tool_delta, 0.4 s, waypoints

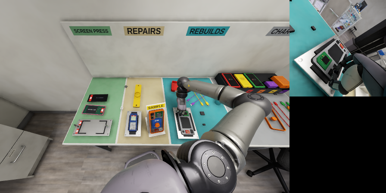R 236 592 294, 0 100 0, -2 0 -100, 6, tips 14 25 91, 15 50 92, 5 38 54, -8 36 48. Base. Head -21 55. Camera 625, 0 82 57, 100 0 0

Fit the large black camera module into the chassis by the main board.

R500501507504520502494t500504498i500496498m500500500r500500500 B500500500
